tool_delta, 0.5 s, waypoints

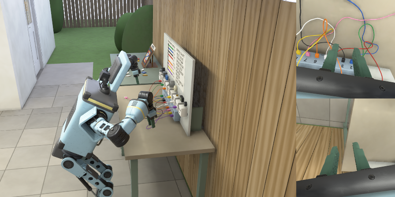R 25 908 1627, 19 98 11, -50 0 87, 30. L -90 907 2385, 20 98 3, -14 0 99, 30. Base. Camera 1160, 0 41 91, 100 0 0

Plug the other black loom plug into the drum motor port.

R499500500 L500501500 B501488500
